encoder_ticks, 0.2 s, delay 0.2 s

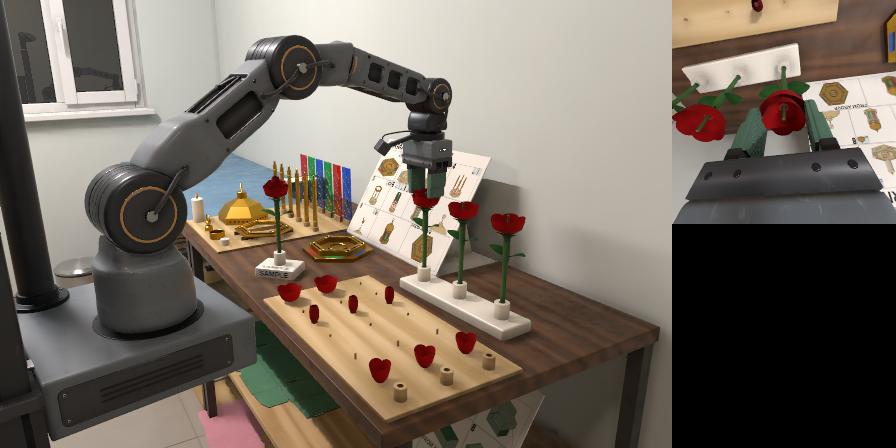R joints 0 48 58 0 73 7, 651 -1 226, 1 0 -100, 12 99 0, 49. Torso joints 586. Base. Camera -167 -760 476, 58 76 -28, 79 -61 -2
2049,2592,2713,2049,2883,2123,49,586,0,0,2048

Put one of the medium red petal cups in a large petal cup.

2049,2592,2712,2049,2883,2117,60,586,0,0,2048
